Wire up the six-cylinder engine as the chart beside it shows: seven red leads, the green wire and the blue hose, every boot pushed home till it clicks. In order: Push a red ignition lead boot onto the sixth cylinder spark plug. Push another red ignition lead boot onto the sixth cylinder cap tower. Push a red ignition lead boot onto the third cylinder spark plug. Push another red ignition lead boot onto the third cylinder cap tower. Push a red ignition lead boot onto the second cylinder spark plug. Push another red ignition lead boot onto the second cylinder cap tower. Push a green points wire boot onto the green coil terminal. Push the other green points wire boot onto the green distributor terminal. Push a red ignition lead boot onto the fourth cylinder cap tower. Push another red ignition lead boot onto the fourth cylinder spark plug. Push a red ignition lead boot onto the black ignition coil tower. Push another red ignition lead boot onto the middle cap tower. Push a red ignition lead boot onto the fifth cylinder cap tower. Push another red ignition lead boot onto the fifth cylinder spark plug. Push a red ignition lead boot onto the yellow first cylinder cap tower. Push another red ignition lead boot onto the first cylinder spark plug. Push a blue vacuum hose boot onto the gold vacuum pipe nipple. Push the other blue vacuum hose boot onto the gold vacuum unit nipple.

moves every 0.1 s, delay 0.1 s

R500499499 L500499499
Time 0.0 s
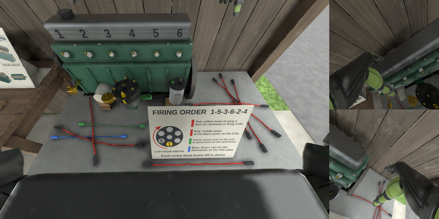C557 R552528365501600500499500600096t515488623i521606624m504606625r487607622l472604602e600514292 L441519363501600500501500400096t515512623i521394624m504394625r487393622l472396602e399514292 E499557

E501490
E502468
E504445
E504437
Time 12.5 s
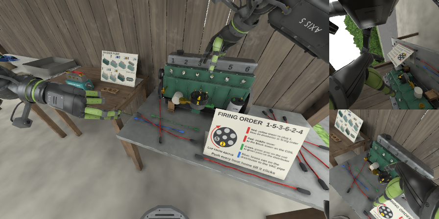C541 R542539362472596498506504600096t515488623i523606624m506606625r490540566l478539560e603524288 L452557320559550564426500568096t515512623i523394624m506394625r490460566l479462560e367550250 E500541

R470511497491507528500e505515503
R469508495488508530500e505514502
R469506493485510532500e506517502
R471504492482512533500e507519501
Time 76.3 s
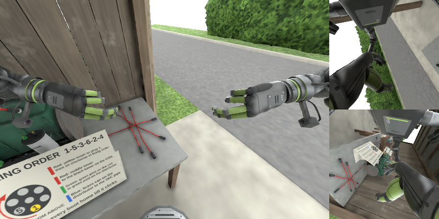C541 R548557319442550565425499434069t515505624i523588625m506588625r490540566l479539559e627560251 L452557320559550564427500568068t515495624i524411625m507412625r490460566l478461559e363555249 E500541

B509450471
B508454473
B507458475
B507463478
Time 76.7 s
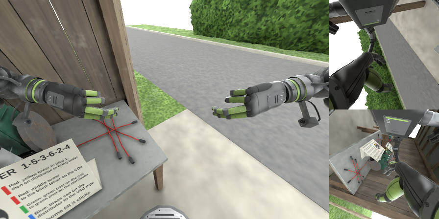C541 R548557319442550565425499434069t515505624i523588625m506588625r490540566l479539559e628560251 L452557320559550564427500568068t515495624i524412625m507412625r490460566l478461559e364555250 E500541

B506468481
B505472484
B504478487
B503484491
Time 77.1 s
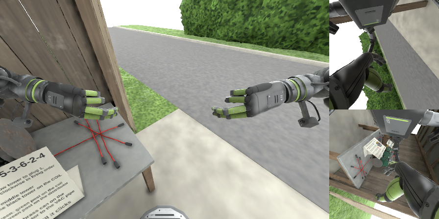C541 R548557319442550565425499434069t515505624i523588625m506588625r490540566l479539559e629560251 L452557320559550564427500568068t515495624i524411625m507412625r490460566l478461559e365555251 E500541

B502490494
B501495497
hold
hold
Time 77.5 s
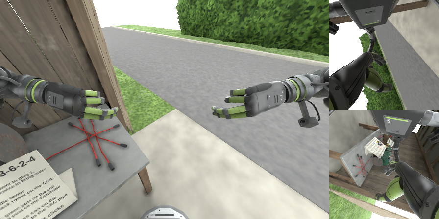C541 R548557319442550565425499434069t515505624i523588625m506588625r490540566l479539559e630560251 L452557320559550564427500568068t515495624i524411625m507412625r490460566l478461559e366555252 E500541

hold
hold
hold
L498504503502504502500t500490500i500509500m500508500
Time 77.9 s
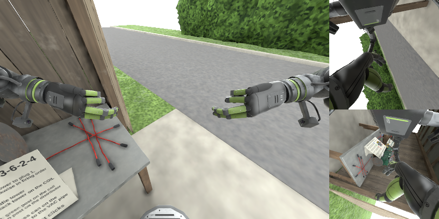C541 R548557319442550565425500434069t515505624i523588625m506588625r490540566l479539559e631560251 L452557320559550564427500568068t515495624i524412625m507412625r490460566l478461559e367555252 E500541

L494511507505508504500t500486500i500513500m500512500
L490519512507512506500t500487500i500512500m500512500
L487525516508514507500t500494500i500507500m500508500
L486529520509515507500t501492499i499504500m500504499r500500499
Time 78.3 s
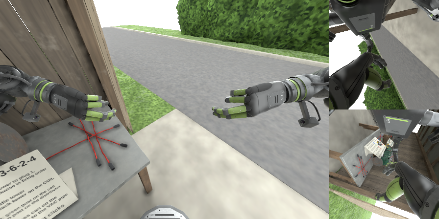C541 R548557319442550565425500434069t515505624i523588625m506588625r490540566l479539559e631560251 L449563324564549559437490577042t515481624i524424625m506424625r490460566l478461559e368556256 E500541

L485530521509515507500t500499500i500504500m500504500r500499500
L484531521509515508500t500498500i500504500m500503500r500499500
L483530521509515508500t500494499i500504499m500503499
L484530521508515508500t502479495i499510498m499510497r500500497l501500498
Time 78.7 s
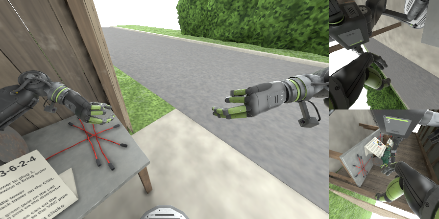C541 R548557319442550565425500434069t515505624i523588625m506588625r490540566l479539559e631560251 L443577333572549550458473587034t515478624i524429625m506429625r490459566l478461559e371560265 E500541

L484529521509515508500t500497500i500502500m500502500r500501500l501500500
L484528520509515508500t501491498i499505499m500506499r500500498l500500499
L484527520509514508500t499511503i500494501m500495502r500500502l500500502
L485527520509514508500
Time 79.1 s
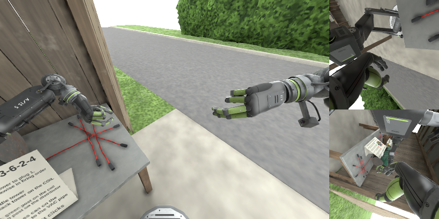C541 R548557319442550565425500434069t515505624i523588625m506588625r490540566l479539559e631560250 L436590342577551539482459589016t516466622i523435624m506435624r490460564l479461558e377564275 E500541

L485526519509515508500t499510502i501495501
L486524519509515508500
L486522519510515508500
L486522518510515508500
